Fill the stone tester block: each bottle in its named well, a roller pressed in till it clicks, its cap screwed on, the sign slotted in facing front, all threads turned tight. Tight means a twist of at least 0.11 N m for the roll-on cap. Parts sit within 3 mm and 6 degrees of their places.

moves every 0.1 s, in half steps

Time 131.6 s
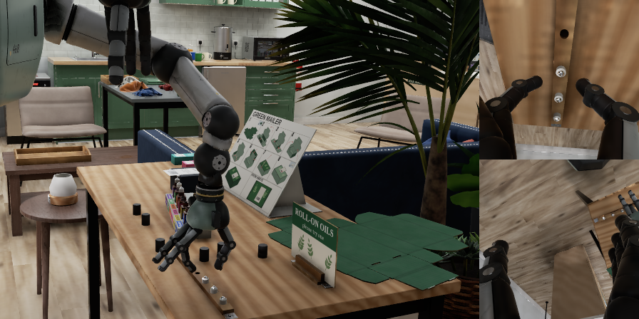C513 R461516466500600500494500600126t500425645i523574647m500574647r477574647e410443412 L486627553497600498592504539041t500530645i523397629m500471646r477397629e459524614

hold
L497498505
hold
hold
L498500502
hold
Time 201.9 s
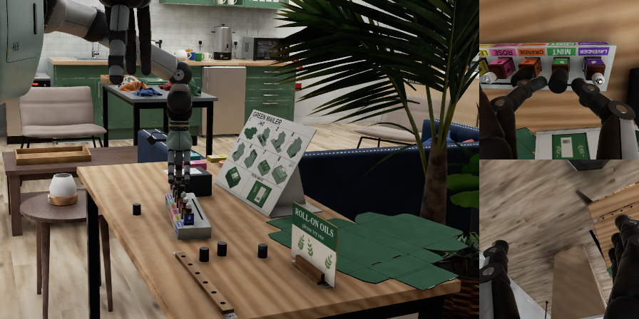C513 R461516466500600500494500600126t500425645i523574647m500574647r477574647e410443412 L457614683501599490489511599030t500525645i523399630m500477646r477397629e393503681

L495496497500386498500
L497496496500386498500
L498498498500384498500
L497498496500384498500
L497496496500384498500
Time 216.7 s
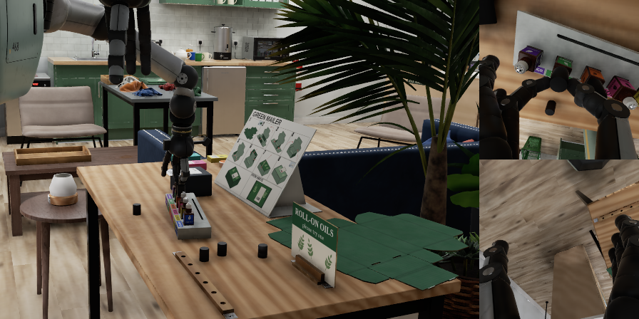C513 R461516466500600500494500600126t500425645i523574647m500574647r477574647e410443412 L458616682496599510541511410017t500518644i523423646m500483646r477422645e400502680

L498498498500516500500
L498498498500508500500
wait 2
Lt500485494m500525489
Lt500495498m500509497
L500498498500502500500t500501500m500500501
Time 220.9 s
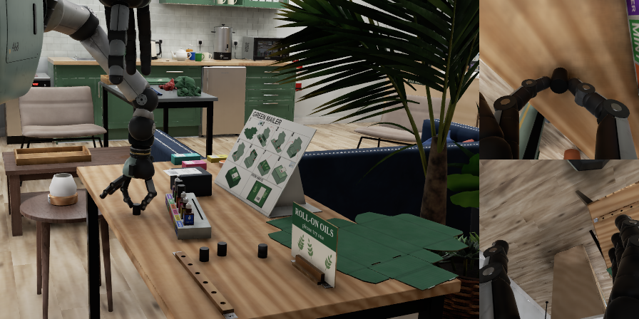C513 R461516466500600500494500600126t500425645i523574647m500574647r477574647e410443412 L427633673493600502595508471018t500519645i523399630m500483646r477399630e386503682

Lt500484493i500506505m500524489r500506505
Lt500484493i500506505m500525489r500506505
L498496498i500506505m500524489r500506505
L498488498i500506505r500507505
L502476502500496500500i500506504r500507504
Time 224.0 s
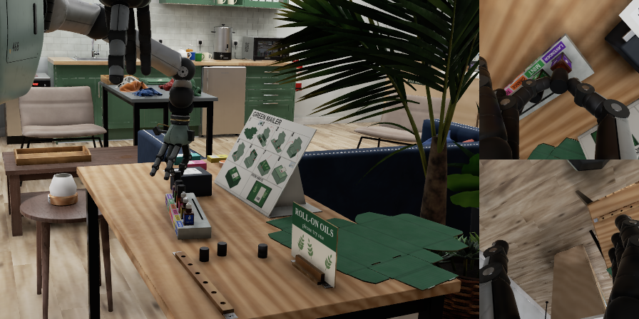C513 R461516466500600500494500600126t500425645i523574647m500574647r477574647e410443412 L455612695496600493553508584017t500518644i523411640m500483646r477422645e397501681

L498506498
L499508496
L499508496
L498504498
hold
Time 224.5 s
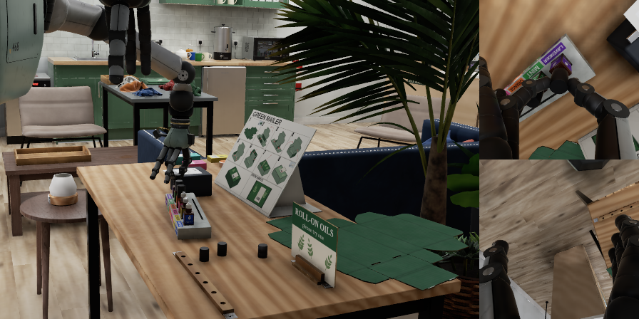C513 R461516466500600500494500600126t500425645i523574647m500574647r477574647e410443412 L455614695496600493553508584017t500518644i523411640m500483646r477422645e398502681

hold
L498498498500516502500
L498498498500536502500
L498498498500568500500
L497498496500598500500
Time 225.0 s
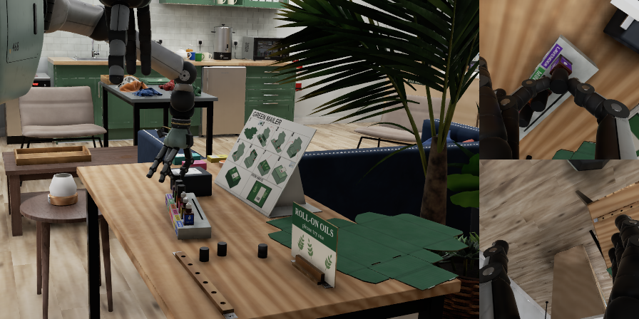C513 R461516466500600500494500600126t500425645i523574647m500574647r477574647e410443412 L455614695494600495575508566017t500518644i523411640m500483646r477422645e399502680

L499498496500610502500
L497498496500612502500
L497498496500614500500e502488500
L497498496500614500500
L497498496500612500500
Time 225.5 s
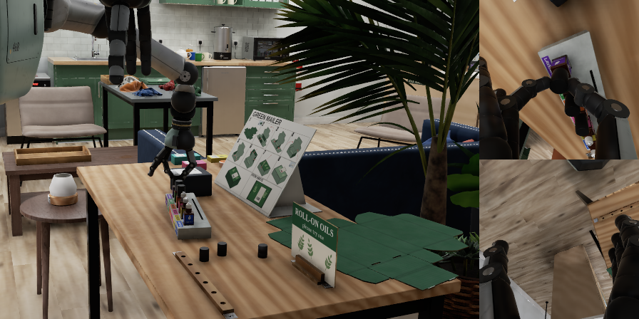C513 R461516466500600500494500600126t500425645i523574647m500574647r477574647e410443412 L455615695493600503594508466017t500518644i523411640m500483646r477422645e400500680

L495498497500612500500
L495498497500606500500
L497498496502594500500
L498498498500558500500
L498498498500520500500
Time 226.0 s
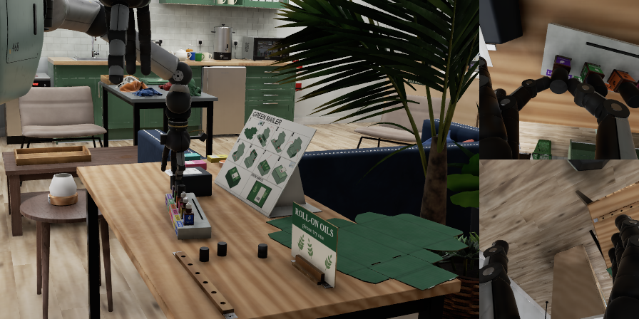C513 R461516466500600500494500600126t500425645i523574647m500574647r477574647e410443412 L454615695498600508537508407017t500518644i523411640m500483646r477422645e396500681

hold
hold
Lt500492497m500513495
Lt500499500m500501500
L498498498500502500500t500501500m500499500
hold
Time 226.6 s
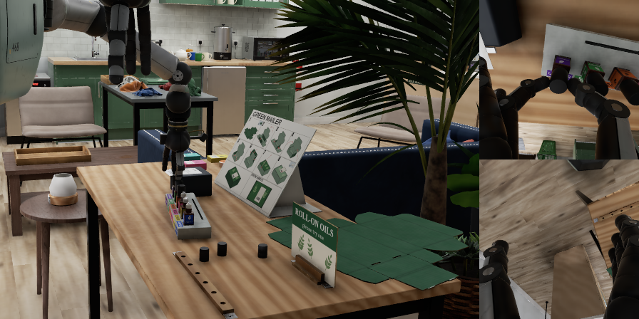C513 R461516466500600500494500600126t500425645i523574647m500574647r477574647e410443412 L454615695498600508532508406021t500519644i523411640m500481646r477422645e396500681

Lt500501500m500500499
L498498498500498500500t500501500
L500498498502484502500t500504500m500498500
L500496498505462503500m500497500
L502496498505430503500m500498500
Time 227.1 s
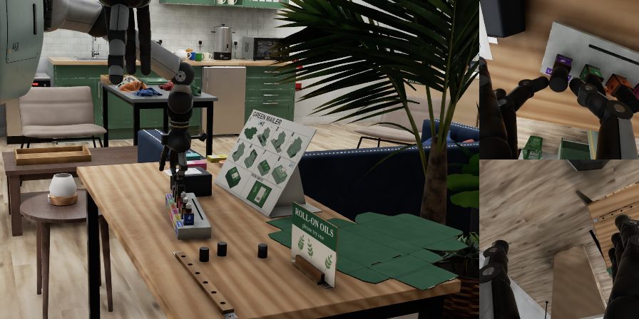C513 R461516466500600500494500600126t500425645i523574647m500574647r477574647e410443412 L454614695494599509552510415026t500523645i523411640m500479646r477422645e398500681

L500496500502400502500i500496497r500493496e531502492
L500498500500388500500i500493495m500499500r500486492
L498498500500386500500t500501500i500493494r500484491
L498498500500384500500i500492494r500485490
L498496502502384498500i500496497r500489491
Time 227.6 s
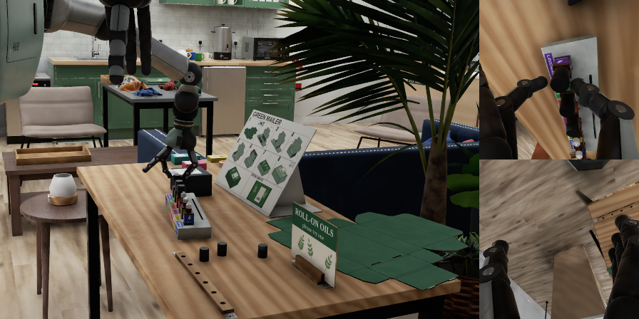C513 R461516466500600500494500600126t500425645i523574647m500574647r477574647e410443412 L455614695489599499599511505029t500524645i523404635m500478646r477404635e403502679

L498498500502386498500i500495496r500495496
L496498501500386500500i500496496r500494495
L496496501500386500500i500496496
L496496501500386500500i500496496
L496498499500386498500i500498498e477494507
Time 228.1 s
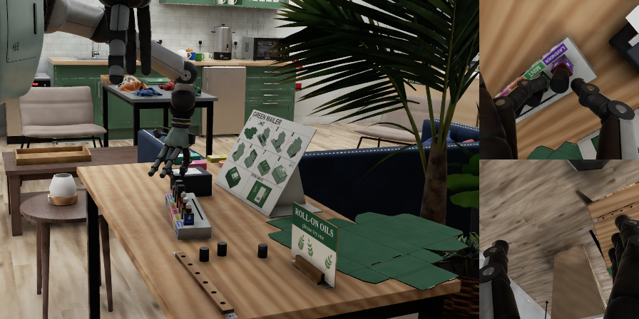C513 R461516466500600500494500600126t500425645i523574647m500574647r477574647e410443412 L455614696495599490541511591029t500524645i523402633m500478646r477398630e399504680

L496498499500384498500r500499499
L498496498500386498500
L496496499500386500500i500495495
L496496499500384498500
L497498496500386498500
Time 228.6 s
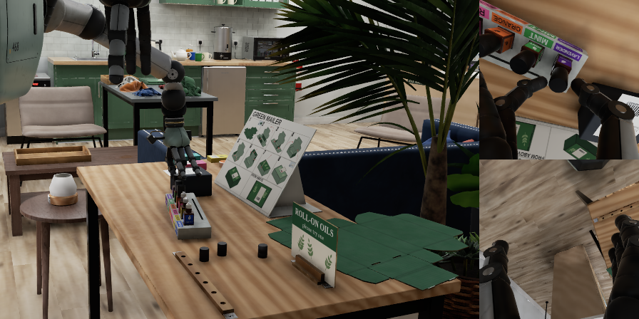C513 R461516466500600500494500600126t500425645i523574647m500574647r477574647e410443412 L454614696507599492438511578029t500524645i523403634m500478646r477399630e390502682

L495498497500386498500
L497496496500386498500
L499496496500386498500
L497498496500384500500
L497498496500384500500
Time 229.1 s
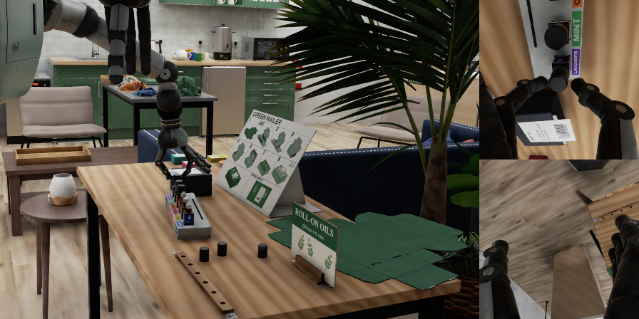C513 R461516466500600500494500600126t500425645i523574647m500574647r477574647e410443412 L454614695510599503403511480029t500524645i523402633m500478646r477399630e385501683

L499498494500386498500
L499498496500384498500
L499498496500390498500
L499498496500408500500e522506497
L502498498500432500500
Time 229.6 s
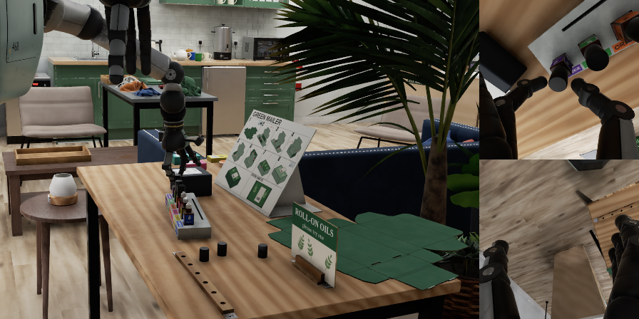C513 R461516466500600500494500600126t500425645i523574647m500574647r477574647e410443412 L454615695504599510456511411029t500524645i523402633m500478646r477399630e389502682

L500496498500462500500
L496498499500488500500
hold
L498498498
Lt500499500
L500498498t500496500m500503500
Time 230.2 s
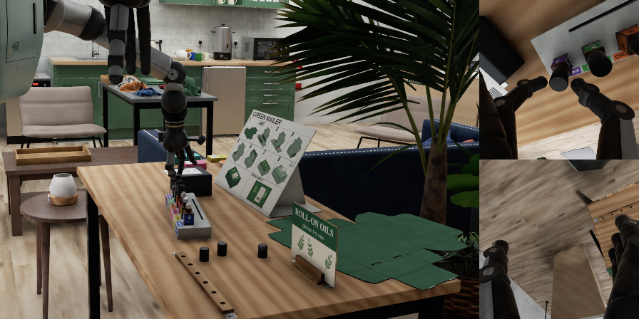C513 R461516466500600500494500600126t500425645i523574647m500574647r477574647e410443412 L454614695503599510472511405029t500524645i523402633m500478646r477399630e390503682

L502498498
Lt500496501m500503501
L500498498500504500500t500496501m500503501
L498498500500516500500t500495500m500504500
L498498498500534500500t500499500m500502500
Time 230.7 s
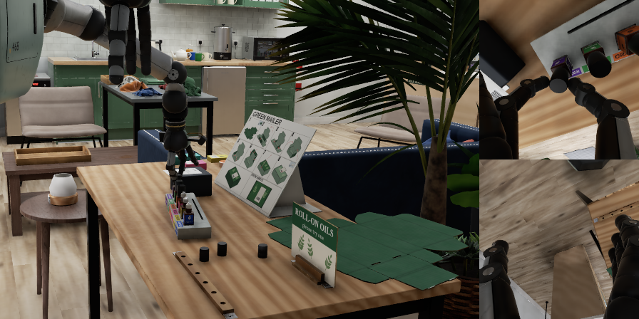C513 R461516466500600500494500600126t500425645i523574647m500574647r477574647e410443412 L455614695503599510469511405022t500520645i523402633m500480647r477399630e390503682

L496498499500566500500t500494497i500496497m500510496r500500499
L496498501500596500500t500488495i500499499m500519492r500503502
L496498503500610500500t500483492i500503502m500526488r500506505
L496496501500614500500i500507505r500506504
L498496500500614500500i500506505r500504503
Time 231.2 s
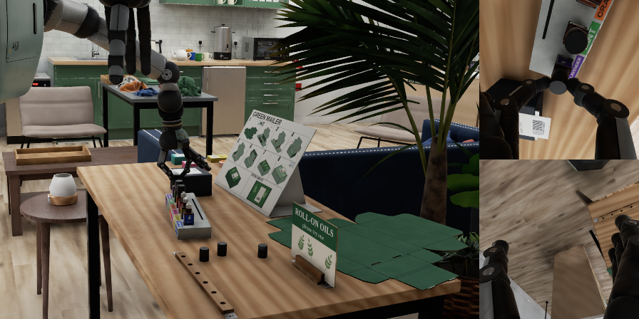C513 R461516466500600500494500600126t500425645i523574647m500574647r477574647e410443412 L455615695510599504407510464017t500518644i523404635m500483646r477407637e386501682

L498498502500612500500t500484494i500507505r500503502
L498498500500612500500i500507504r500501501
L498498500500614500500
L500498500500612500500i500506503e526502498
L502498500502614500500i500507504
